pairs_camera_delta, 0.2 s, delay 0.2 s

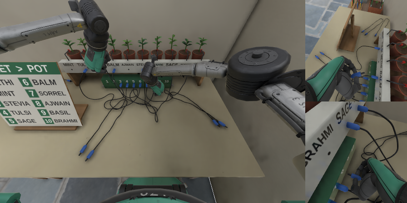R 2 -76 663, -39 19 90, 90 28 33, 2, tips 18 34 107, 18 57 108, 7 45 63, -10 43 56, -22 42 51. L -217 -164 477, 12 -1 99, 74 -66 -9, 2, tips 17 -34 106, 19 -57 108, 7 -45 63, -10 -43 56, -22 -42 51. Base. Head 0 43. Camera 491, 0 -64 -77

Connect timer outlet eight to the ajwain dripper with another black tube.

R: position x=+1 y=-12 z=+8 rotation rx=-0.2 ry=-0.3 rz=+0.0 grip=-2 thumb thumb_x=+0 thumb_y=+6 thumb_z=-3 index index_x=+2 index_y=-7 index_z=-4 middle middle_x=+0 middle_y=+0 middle_z=+0 ring ring_x=+0 ring_y=+0 ring_z=+0 little little_x=+0 little_y=+0 little_z=+0 | L: position x=+0 y=+0 z=+0 grip=-2 thumb thumb_x=+1 thumb_y=-10 thumb_z=-5 index index_x=+2 index_y=+12 index_z=-7 middle middle_x=+0 middle_y=+0 middle_z=+0 ring ring_x=+0 ring_y=+0 ring_z=+0 little little_x=+0 little_y=+0 little_z=+0 | base forward=+0 left=+0 turn_left=+0.0
